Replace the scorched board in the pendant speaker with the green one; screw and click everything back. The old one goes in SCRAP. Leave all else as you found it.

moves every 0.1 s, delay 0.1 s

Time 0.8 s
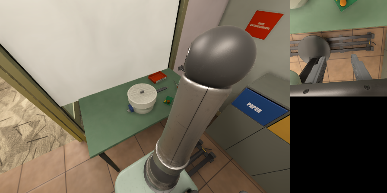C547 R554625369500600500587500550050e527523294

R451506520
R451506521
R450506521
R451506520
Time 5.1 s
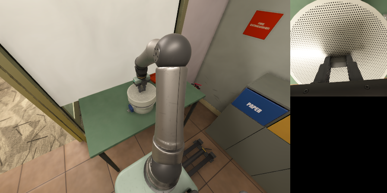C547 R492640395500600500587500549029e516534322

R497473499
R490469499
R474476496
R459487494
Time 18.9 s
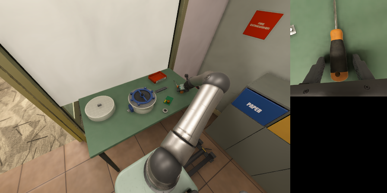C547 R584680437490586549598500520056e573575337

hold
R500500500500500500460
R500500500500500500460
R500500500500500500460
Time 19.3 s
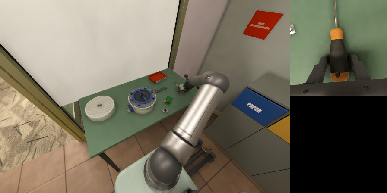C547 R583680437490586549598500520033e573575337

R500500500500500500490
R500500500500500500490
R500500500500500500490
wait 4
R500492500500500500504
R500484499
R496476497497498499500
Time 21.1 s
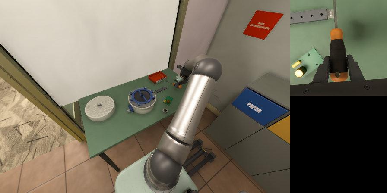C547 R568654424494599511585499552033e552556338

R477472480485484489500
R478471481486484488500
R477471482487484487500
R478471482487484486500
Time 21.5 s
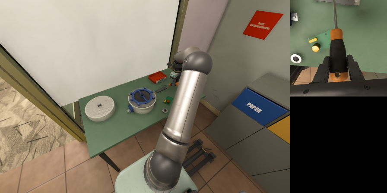C547 R558642416511599490570499571033e541550337

R479471482488484486500
R479471483489484486500
R479471484490485485500
R479472485492485484500
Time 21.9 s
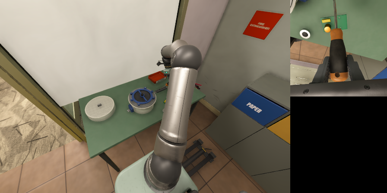C547 R550631409532592480554500584033e531546335

R480471486493485484500
R480471486493485484500
R479471487494485484500
R480471487496486484500
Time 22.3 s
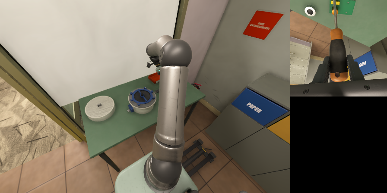C547 R539616402561577481530500595033e518539328

R481472487497486484500
R483477490497487484500
R484483492498488486500
R484495491499493492500
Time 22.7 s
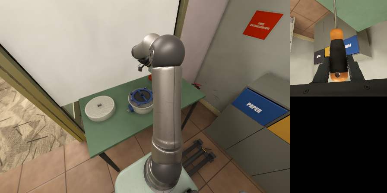C547 R531605397581559493509500600033e511534322

R483508490
R488525494e498506509
R495536498
R500532500
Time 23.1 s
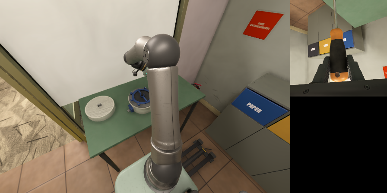C547 R526611394583555496505500600033e509536325

R498521500500500502500
R495512500500500509500
R493508501501500517500
R494504500501500522500
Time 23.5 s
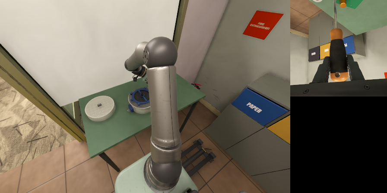C547 R525620394579562496505500600033e511536325

R495502500501500524500
R498500500501500523500
R498500500501500522500
R497501501502500522500
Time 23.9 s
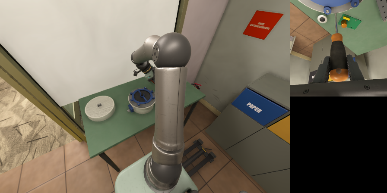C547 R523621394554584497505500600032e518532317

R498500501502500522500
R498500500501500522500
R497500500501500523500
R497501500501500523500
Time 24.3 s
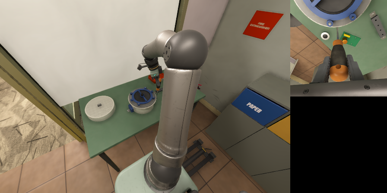C547 R522621394524597499505500600032e524529312

R498500500502500522500
R499499501501500514500
hold
hold
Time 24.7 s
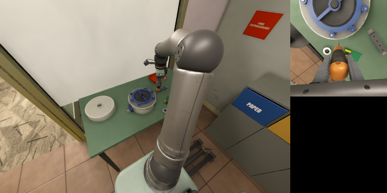C547 R522621394500600500505500600032e528529310

R499500500501500501504
hold
R499500500
R499501500500504501490
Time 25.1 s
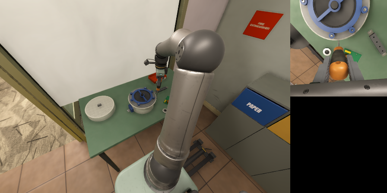C547 R522621394500600500505500600031e528529310

R503501499500524501500
R507501499500545501500
R508497498500555501500
R505492499499556500500
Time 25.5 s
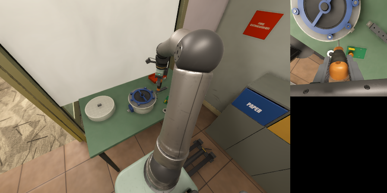C547 R523621394499600500540500592031e527529310

R502482499499556500500e494498495
R499474500500556500500e494496492
R496470500500556500500e492496492
R493470500499556500500e491497494
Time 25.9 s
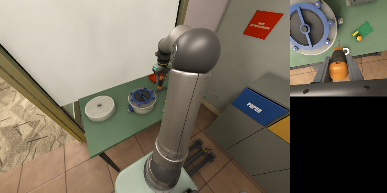C547 R524614393499600500595500530031e524527307

R493478499499557500500e492498495
R494488498500557500500e494498496
R493495498500557500500
R492497496500557500500
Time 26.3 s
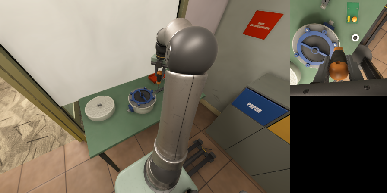C547 R521605393500600500585500447031e521526305

R490499495500556500500
R489500495500556500500
R490502496500557500500
R491503496500557500500
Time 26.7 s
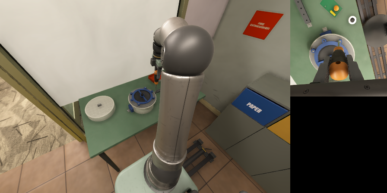C547 R517604391500600500515500401031e518525303

R494505497500557500500
R496506498500556500500
R499507499500557500500
R500506500500553500500
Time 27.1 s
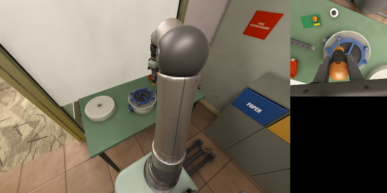C547 R514606390500600500435500424031e515525302

R500504500500532500500
R500501500501511500500
hold
R500500500500500500500
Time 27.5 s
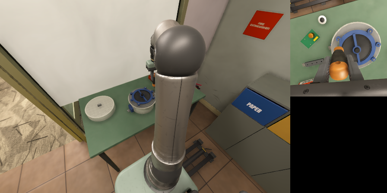C547 R514608390500600500406500466031e514525302

hold
R500503500
R500506500
R500508500
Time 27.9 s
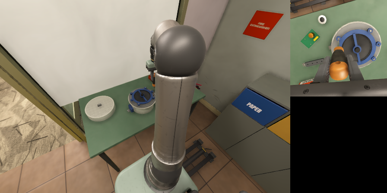C547 R514609390500600500406500465031e514525303

R500507500500497500500
R500504500500477500500
R499504500500454500500
R499503500500444500500
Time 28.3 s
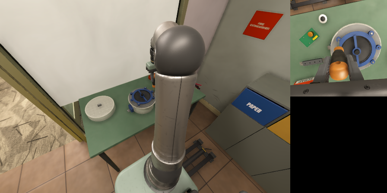C547 R514611390500600500412500452031e514526303

R499503499500443500500e507500500
R500503499500443500500
R500503499500443500500
R500503500500442500500
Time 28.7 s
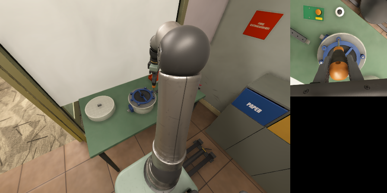C547 R514611389500600500478500403031e516525303

R501503500500442500500
R501503499500443500500
R501503499500443500500
R501503500500442500500
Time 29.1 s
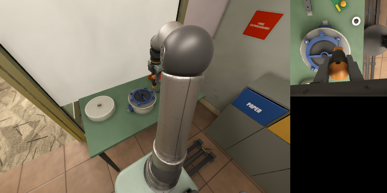C547 R514611389500600500559500420031e518525303

R501503500500443500500
R501503500500443499500
R501503500500442499500
R501503501500442500500e508501501
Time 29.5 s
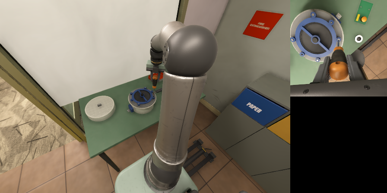C547 R514611389500600500600500493031e519525302

R501503501500443500500
R501503501500443500500
R501503501500442500500
R501503501500442500500
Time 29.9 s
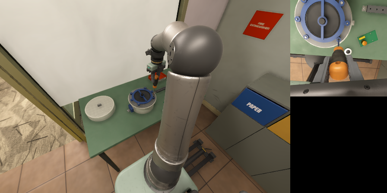C547 R515610389500600500562500579031e522526303

R500503501500443500500
R500503501500443500500
R500503502500443500500
R500503501500442500500
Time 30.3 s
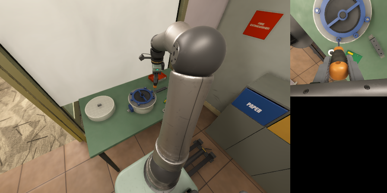C547 R515610389500600500480500598031e524526303

R500503501500442500500e510502502
R500503501500443500500
R500503501500447501500
R499503501500466500500
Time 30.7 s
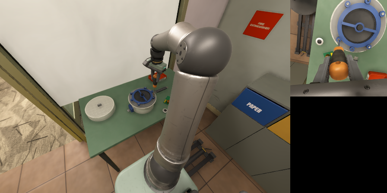C547 R515610390500600500413500549031e528527304

hold
R500504500
hold
R500502500500504501500
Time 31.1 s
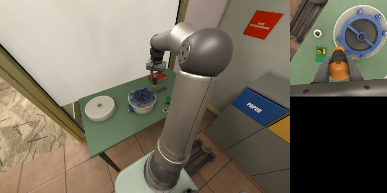C547 R515610390500600500405500531031e528527304

R501497500500524501500
R501492499500547500500
R500493499500557500500
R500499500500558500500
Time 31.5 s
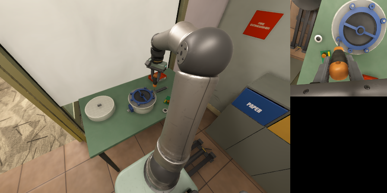C547 R515608390500600500430500572031e526526303

R501502500500559500500
R500502499500559500500
R500501498500559500500
R500501499500559500500
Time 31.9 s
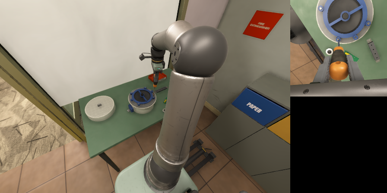C547 R515609389500600500512500599031e523525302

R500501499500559500500
R499500499500559500500
R499499499500558500500
R499499500500558500500
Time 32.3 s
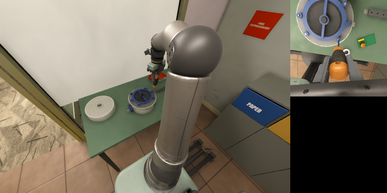C547 R515609389500600500585500553031e520525302

R499500501500559500500e499500501
R499500500500559501500
R500500500500559501500
R498500500500559500500
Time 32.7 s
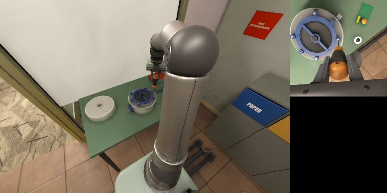C547 R515609389500600500597500478031e520525302

R499500501500559500500
R500500501500559500500
R500500501500559500500
R499500501500559500500
